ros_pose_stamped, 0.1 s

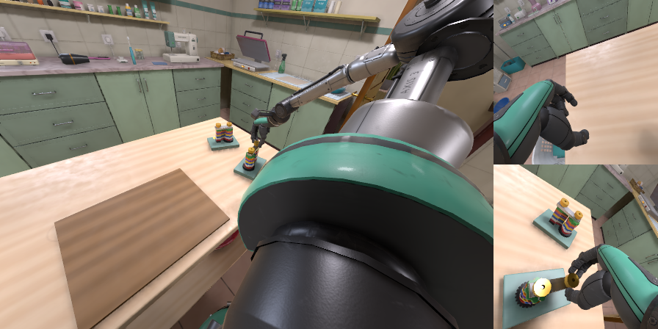R 320 -650 925, 0 0 -100, 82 -58 0, 23, tips 15 27 124, 25 65 126, 7 65 126, -10 43 56, -22 41 51. L 549 303 1001, 0 -26 -97, -100 0 0, 31, tips 15 -15 124, 15 -79 125, 6 -44 74, -10 -40 66, -21 -39 60. Base. Head -61 36. Camera 103 -77 1294, 31 -71 -63, -87 -49 12
right_pose: {position: {x: 0.3196, y: -0.6502, z: 0.9254}, orientation: {x: -0.888, y: -0.459, z: -0.001, w: 0.000}}
right_gripper: {position: 0.0234}
right_thumb: {thumb_x: 0.0146, thumb_y: 0.0265, thumb_z: 0.1244}
right_index: {index_x: 0.0247, index_y: 0.0652, index_z: 0.1256}
right_middle: {middle_x: 0.0068, middle_y: 0.0647, middle_z: 0.1258}
right_ring: {ring_x: -0.0102, ring_y: 0.0429, ring_z: 0.0557}
right_little: {little_x: -0.0218, little_y: 0.0415, little_z: 0.0508}
left_pose: {position: {x: 0.5495, y: 0.3027, z: 1.0006}, orientation: {x: 0.702, y: -0.701, z: 0.092, w: 0.091}}
left_gripper: {position: 0.0309}
left_thumb: {thumb_x: 0.0147, thumb_y: -0.0152, thumb_z: 0.1241}
left_index: {index_x: 0.0153, index_y: -0.0785, index_z: 0.1250}
left_middle: {middle_x: 0.0063, middle_y: -0.0435, middle_z: 0.0743}
left_ring: {ring_x: -0.0096, ring_y: -0.0404, ring_z: 0.0655}
left_little: {little_x: -0.0212, little_y: -0.0393, little_z: 0.0595}
base: {forward: 0.0000, left: 0.0000, turn_left: 0.000}
head: {pan: -1.063, tilt: 0.624}

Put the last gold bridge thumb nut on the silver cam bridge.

right_pose: {position: {x: 0.3193, y: -0.6503, z: 0.9246}, orientation: {x: -0.827, y: -0.562, z: 0.001, w: 0.003}}
right_gripper: {position: 0.0325}
right_thumb: {thumb_x: 0.0146, thumb_y: 0.0225, thumb_z: 0.1244}
right_index: {index_x: 0.0243, index_y: 0.0703, index_z: 0.1256}
right_middle: {middle_x: 0.0069, middle_y: 0.0708, middle_z: 0.1253}
right_ring: {ring_x: -0.0102, ring_y: 0.0419, ring_z: 0.0582}
right_little: {little_x: -0.0218, little_y: 0.0410, little_z: 0.0528}
left_pose: {position: {x: 0.5496, y: 0.3027, z: 1.0006}, orientation: {x: 0.702, y: -0.701, z: 0.092, w: 0.091}}
left_gripper: {position: 0.0312}
left_middle: {middle_x: 0.0063, middle_y: -0.0435, middle_z: 0.0744}
left_ring: {ring_x: -0.0096, ring_y: -0.0405, ring_z: 0.0656}
left_little: {little_x: -0.0212, little_y: -0.0395, little_z: 0.0593}
base: {forward: 0.0001, left: -0.0001, turn_left: 0.001}
head: {pan: -1.060, tilt: 0.623}
